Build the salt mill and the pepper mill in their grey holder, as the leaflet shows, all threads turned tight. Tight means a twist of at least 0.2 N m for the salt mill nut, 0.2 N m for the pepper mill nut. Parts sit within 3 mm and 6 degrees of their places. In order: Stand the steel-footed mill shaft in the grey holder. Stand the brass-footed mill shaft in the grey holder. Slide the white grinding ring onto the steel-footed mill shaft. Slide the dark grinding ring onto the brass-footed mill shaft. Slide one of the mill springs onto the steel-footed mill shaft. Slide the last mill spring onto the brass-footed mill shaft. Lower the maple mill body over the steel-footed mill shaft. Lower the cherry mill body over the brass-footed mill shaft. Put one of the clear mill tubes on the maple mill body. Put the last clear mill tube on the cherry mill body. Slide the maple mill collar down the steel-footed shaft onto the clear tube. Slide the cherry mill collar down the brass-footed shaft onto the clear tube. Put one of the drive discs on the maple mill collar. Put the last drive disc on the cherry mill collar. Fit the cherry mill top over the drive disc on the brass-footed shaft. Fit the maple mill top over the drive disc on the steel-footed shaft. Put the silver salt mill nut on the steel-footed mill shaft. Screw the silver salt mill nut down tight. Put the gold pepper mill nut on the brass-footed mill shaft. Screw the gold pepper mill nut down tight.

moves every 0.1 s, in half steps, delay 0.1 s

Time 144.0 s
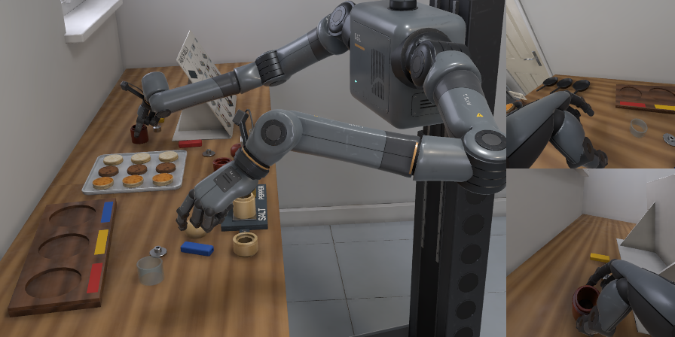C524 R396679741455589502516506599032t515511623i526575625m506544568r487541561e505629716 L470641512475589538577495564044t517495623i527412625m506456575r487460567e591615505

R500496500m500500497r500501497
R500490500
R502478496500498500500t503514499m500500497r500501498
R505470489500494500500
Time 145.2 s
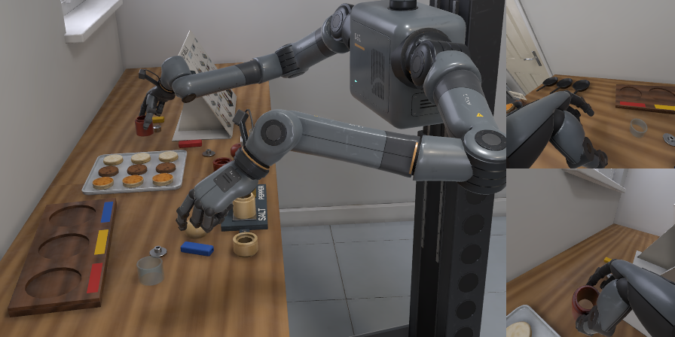C524 R406665720458589481469505595032t516511624i526575625m506545563r486543556e521628733 L470641512475589538577495564044t517495623i527412625m506456575r487460567e591615505

R526474443500460500500
R526474445500460500500
R524476443498462500500
R524476441498462498500
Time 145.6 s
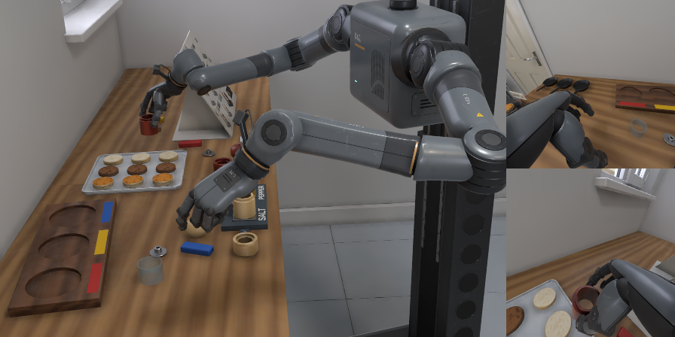C524 R412660707465589470443505582032t516511624i526575625m506545563r486543556e526624738 L470641512475589538577495564044t517495623i527412625m506456575r487460567e591615505

R524474443500462500500
R524474443500460500500e512476519
R524476441500460500500e508474517
R524474441500462500500
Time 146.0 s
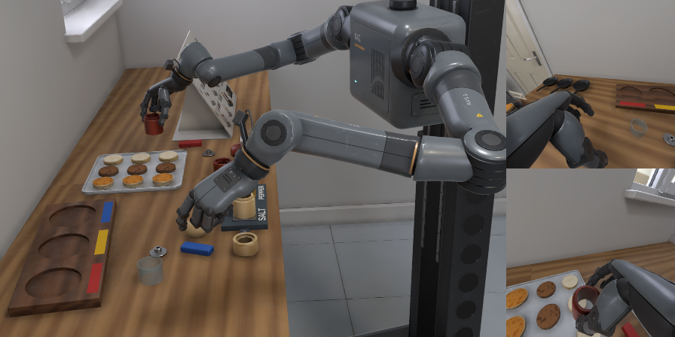C524 R418655694475589462421505562032t516511624i526575625m506545563r486543556e529620742 L470641512475589538577495564044t517495623i527412625m506456575r487460567e591616505

R528476445498462500500
R533478446498460498500
R541480449500460498500
R545478453500462500500
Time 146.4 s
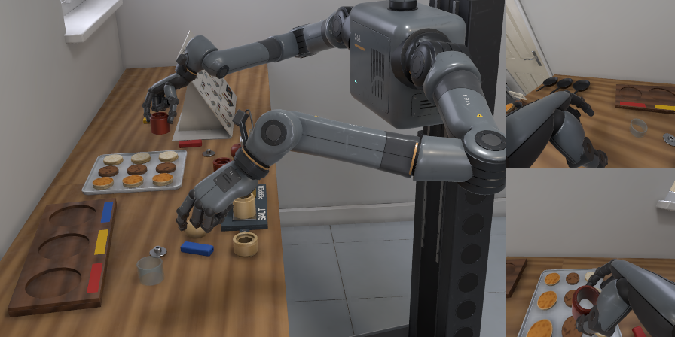C524 R426650682488589456407505536032t516511624i526575625m506545563r486543556e531615744 L470641512475589538577495564044t517495623i527412625m506456575r487460567e591616504

R548480455500462500500
R546480455498460500500
R546482455498460500500e509470511
R548482455500462500500
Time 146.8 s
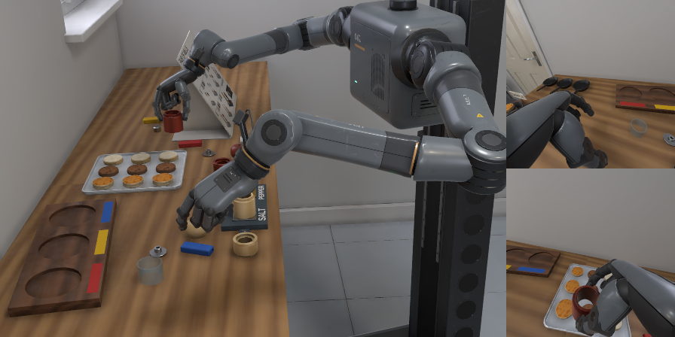C524 R436646671501589454400505508032t516511624i526575625m506545563r486543556e533610747 L470641512475589538577495564044t517495623i527412625m506456575r487460567e591615505

R548480455500462500500
R547480453500460498500
R547480453500460498500
R545480453500460500500
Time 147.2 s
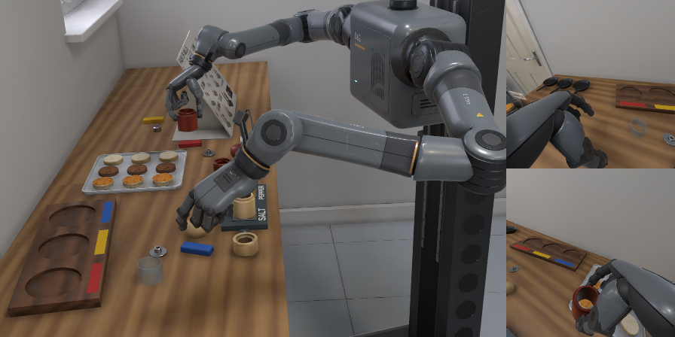C524 R447642662514589457402505479032t516511624i526575625m506545563r486543556e533606748 L470641512475589538577495564044t517495623i527412625m506456575r487460567e591615505

R547480453498460500500
R548480455498462500500
R547482453500462500500
R547482453500462500500
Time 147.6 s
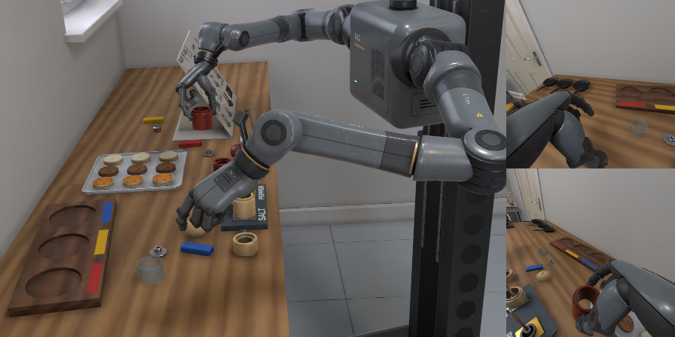C524 R458638652525589463413504452032t516511624i526575625m506545563r486543556e530606747 L470641512475589538577495564044t517495623i527412625m506456575r487460567e591615505

R547480453500460498500
R547480451500460498500
R547480451500462500500
R549482453500462500500
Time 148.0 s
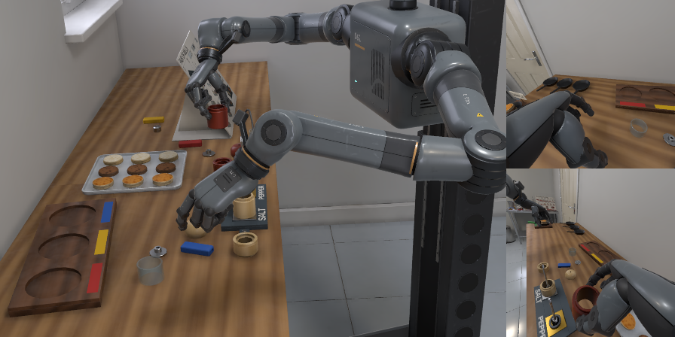C524 R469634641535589472430505429032t516511624i526575625m506545563r486543556e523608743 L470641512475589537577495564044t517495623i527412625m506456575r487460567e591615505

R549482453500462500500
R545482453500462500500
R540490458500466500500
R533502466500472498500
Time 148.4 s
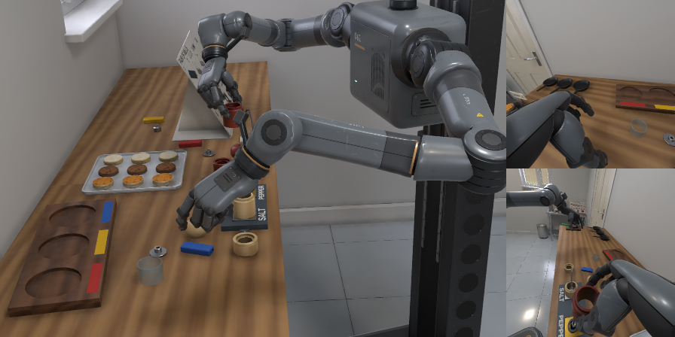C524 R479631632541589483453505412032t516511624i526575625m506545563r486543556e515611736 L470641512475589537577495564044t517495623i527412625m506456575r487460567e591615505

R520524482500484498500
R509546493
R504568498
R500580500498500500500
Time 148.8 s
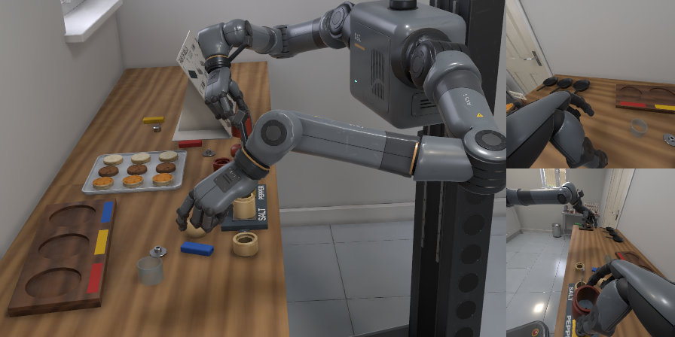C524 R482640629543589486459506409032t516511624i526575625m506545563r486543556e514616734 L470641512475589538577495564044t517495623i527412625m506456575r487460567e591615505

R500588500
R500588500
R500578500t504514499
R500564500
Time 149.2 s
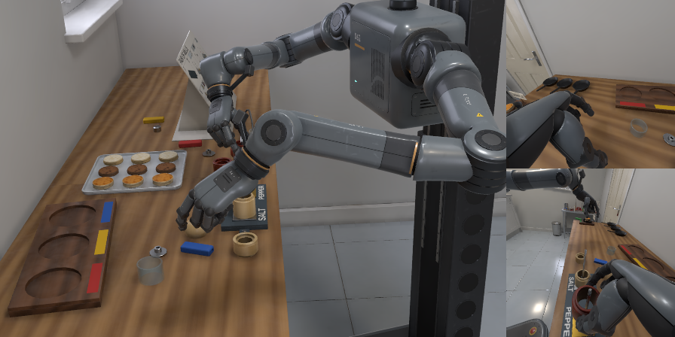C524 R482659629544589486459505409032t517511624i526575625m506545563r486543556e518622734 L470641512475589538577495564044t517495623i527412625m506456575r487460567e591615505

R500542500
R500522500
hold
hold
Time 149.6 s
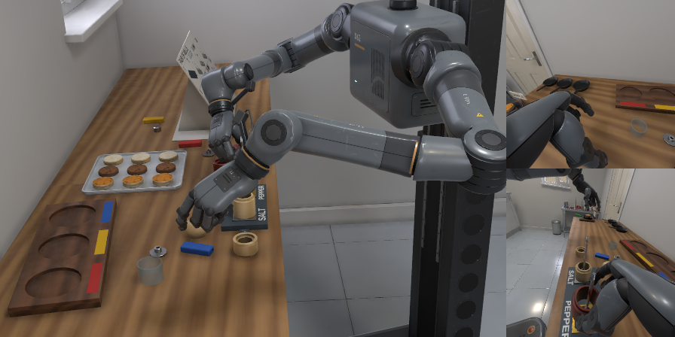C524 R482665629543589486459505409033t518511624i526575625m506545563r486543556e519625733 L470641512475589538577495564044t517495623i527412625m506456575r487460567e591615505

Rt501515499i499487498
hold
hold
R500508500502500502500
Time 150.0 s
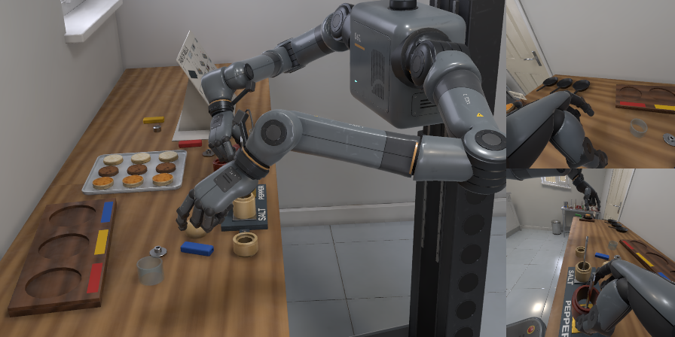C524 R482665629543589486459505409032t517512624i526576625m506545563r486543556e519625733 L470641512475589538577495564044t517495623i527412625m506456575r487460567e591615505

R498516498
R498524496502500502500
R496526496502500502500
R498524498502500502500
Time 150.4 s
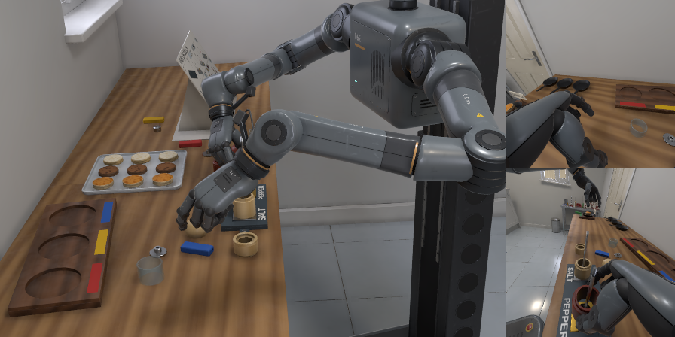C524 R481670629542590487459506409032t517512624i526576625m506545563r486543556e519626732 L470641512475589538577495564044t517495623i527412625m506456575r487460567e591615505

R498520500
R500518500
R500516500
R500516500
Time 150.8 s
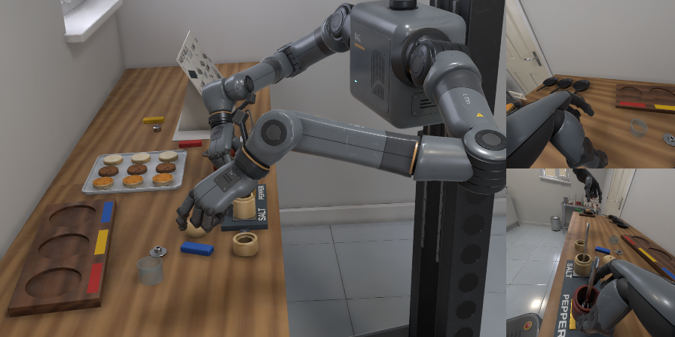C524 R481674629542590488459506409032t517512624i526576625m506545563r486543556e519628731 L470641512475589538577495564044t517495623i527412625m506456575r487460567e591615505

R500516500
R500512500
R500506498
hold
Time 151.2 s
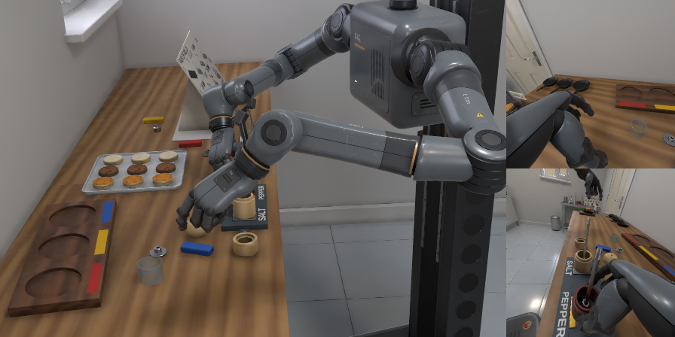C524 R481676628541590488459506409032t517512624i526576625m506545563r486543556e520629731 L470641512475589538577495564044t517495623i527412625m506456575r487460567e591615505

R500504500
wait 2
Rt500507499i499493499
R500506500t499500500i500499500
R500504500t500499500i500501500
Rt500499500i500502500
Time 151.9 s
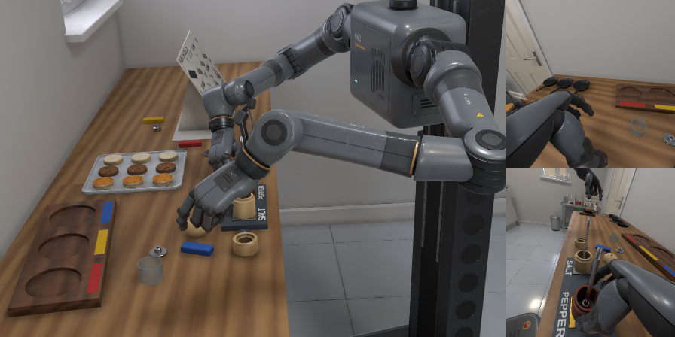C524 R481676628541590488459506409034t517510624i526576625m506545563r486543556e520629731 L470641512475589538577495564044t517495623i527412625m506456575r487460567e591615505

Rt500499500i500502500
Rt500498500i500503500
R500490500t500493500i501510500m500499504r500499504
R498476502t500495500i501509500m500500506r500499505
R494450503t500498500m500500506r500499505
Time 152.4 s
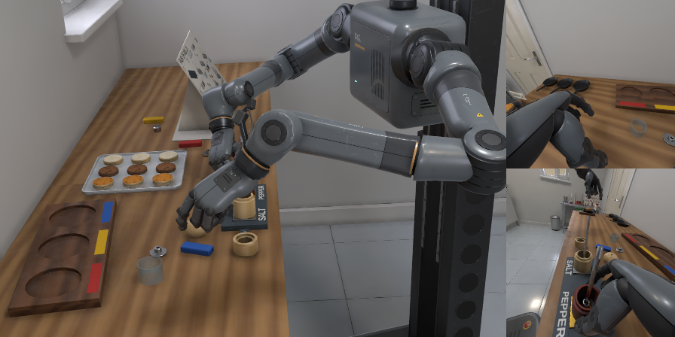C524 R481675628542590488459506409042t517505624i527584625m506544566r487542558e519628731 L470641512475589538577495564044t517495623i527412625m506456575r487460567e591615505

R494426503m500500506r500499505
R496408500m500500505r500499505
R496400500m500500504r500499504
R495402507
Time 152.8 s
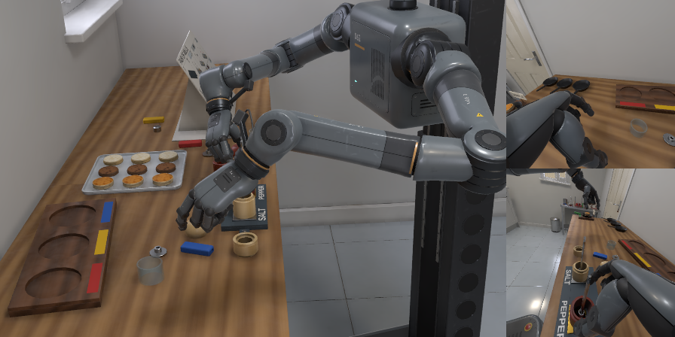C524 R479659629541590488459506409045t517505624i527587625m506544573r487541565e516621733 L470641512475589538577495564044t517495623i527412625m506456575r487460567e591615505

R493412515500502500500
R490444537500510500500
R486476562500516500500
R482504582500520498500
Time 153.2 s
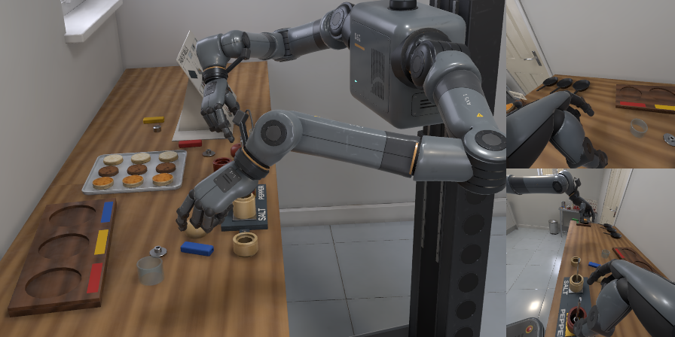C524 R478643634540590486455506411045t517505624i527587625m506544574r487540566e519614738 L470642512475589538577495564044t517495623i527412625m506456575r487460567e591615505

R480520597500522500500e570458553
R478528601500524500500
R478530601500524500500
R476530601500524500500
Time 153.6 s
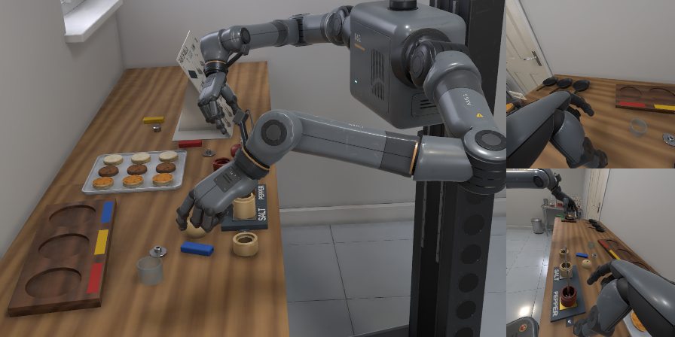C524 R473647654537590479440506420045t517505624i527587625m506544574r487540566e535606748 L470641512475589538577495564044t517495623i527412625m506456575r487460567e591616505

R478530601502524500500
R484528600502524500500
R490528600502524500500
R506528598500524500500
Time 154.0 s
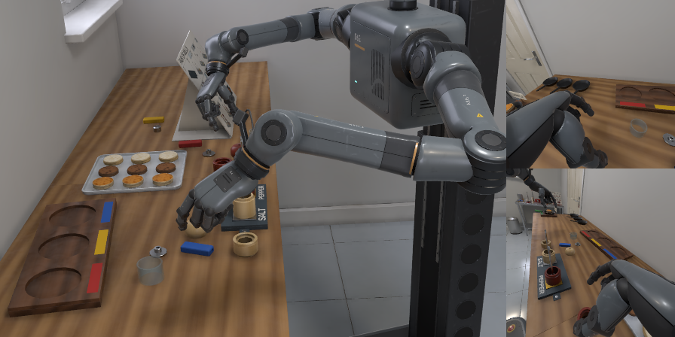C524 R469653676532590472426505432045t517505624i527587625m506544574r487540566e549607752 L470641512475589538577495564044t517495623i527412625m506456575r487460567e591616504

R524528596500524500500
R536528595502524500500
R542526594502524500500
R544528594502524500500
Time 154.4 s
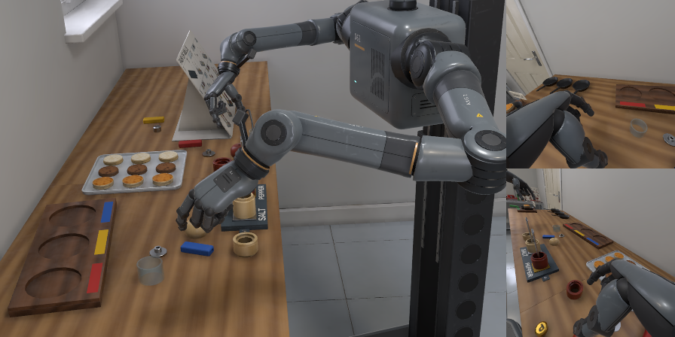C524 R473659696526591467415505447045t517505624i527587625m506544574r487540566e569612752 L470641512475589538577495564044t517495623i527412625m506456575r487460567e591616505

R544528592500524500500e581508484
R544528592500524498500
R542526592500522500500e568524473
R541526588502522500500e559538466
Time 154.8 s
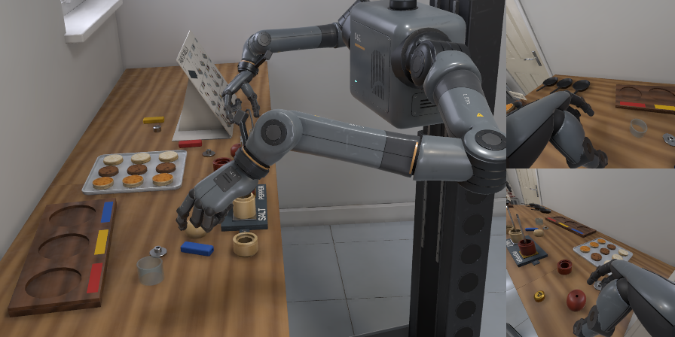C524 R482664717519591462407505463045t517505624i527587625m506544574r487540566e586615747 L470641512475589538577495564044t517495623i527412625m506456575r487460567e591615505

R539526580502522500500e547530469
R528524559500516498500e530526475
R516522537500508500500e514532478
R506516515500504500500e505524485
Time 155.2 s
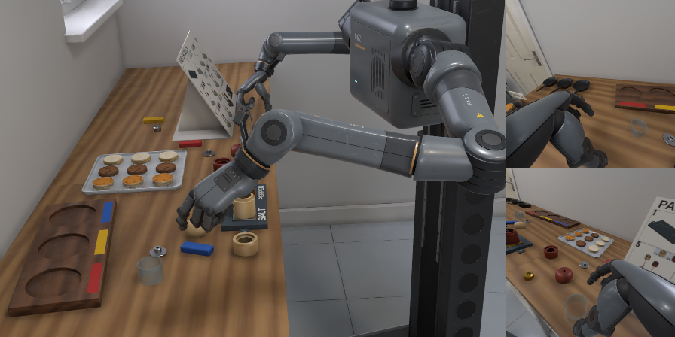C524 R489670732514591460403505476045t517505624i527587625m506544574r487540566e593622741 L470641512475589538577495564044t517495623i527412625m506456575r487460567e591615505

R502508504
R500504500
R500502498
hold
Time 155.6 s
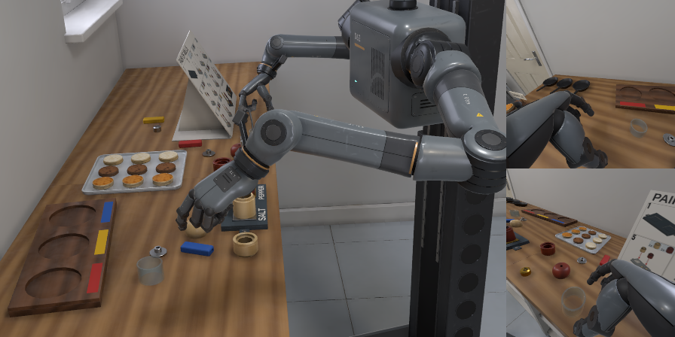C524 R490672733513591460403504477045t517505624i527587625m506544574r487540566e594623740 L470641512475589538577495564044t517495623i527412625m506456575r487460567e591615505

hold
R499506490
R500514478
R499520468
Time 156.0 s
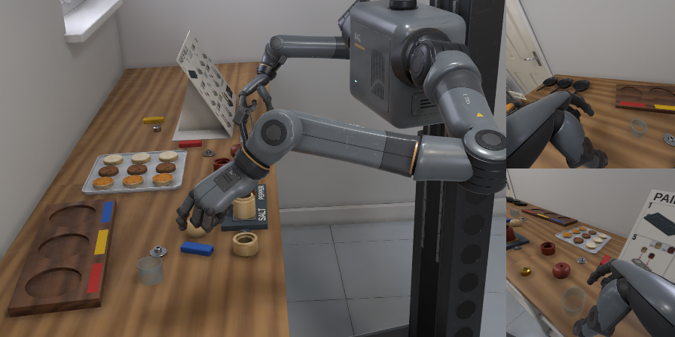C524 R489673732514591460403505477045t517505624i527587625m506544574r487540566e594624740 L470641512475589538577495564044t517495623i527412625m506456575r487460567e591615505

R499526468
R500532478
R501532488
R502524496
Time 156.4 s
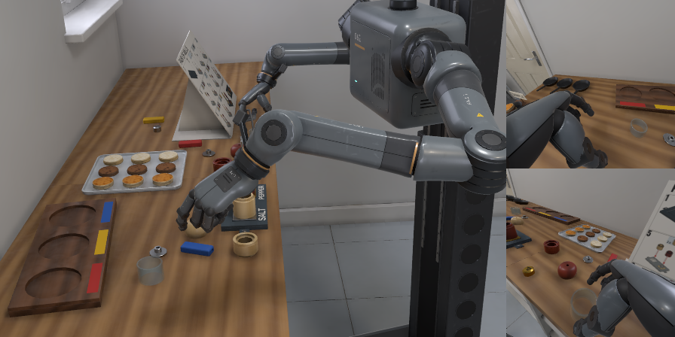C524 R489679726514591460403505477045t517505624i527587625m506544574r487540566e594626739 L470641512475589538577495564044t517495623i527412625m506456575r487460567e591615505

R502516500
R502508500
R500502500
hold
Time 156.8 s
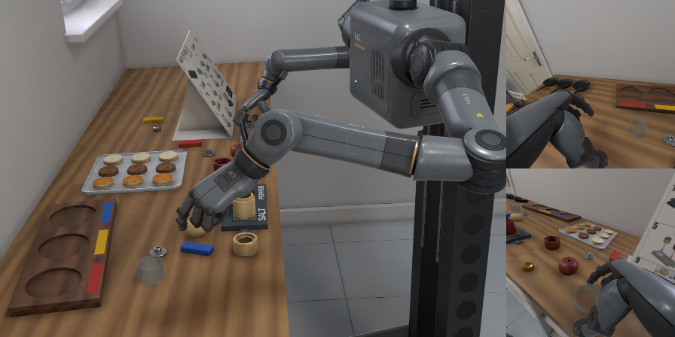C524 R490682726513591460403504477045t517505624i527587625m506544574r487540566e594627738 L470641512475589538577495564044t517495623i527412625m506456575r487460567e591615505

hold
Rt500502500i500497500
Rt500504500i500495500
Ri500495500
Rt500503500i500495500
Rt500503500i500495500
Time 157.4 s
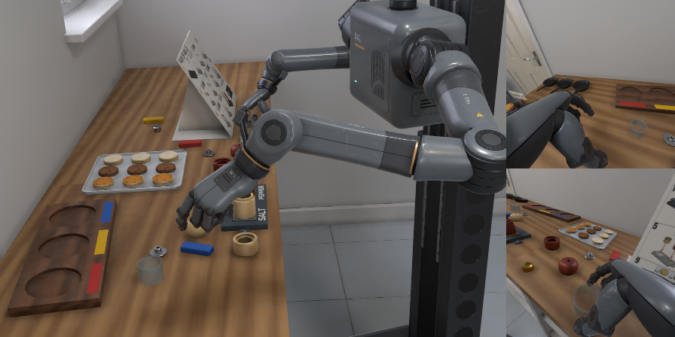C524 R490682726513591460403504477039t517508624i527582625m506544574r487540566e594627738 L470641512475589538577495564044t517495623i527412625m506456575r487460567e591615505

Ri500495500
Rt500503500i500495500
Rt500503500i500495500
Rt500501500i500499500
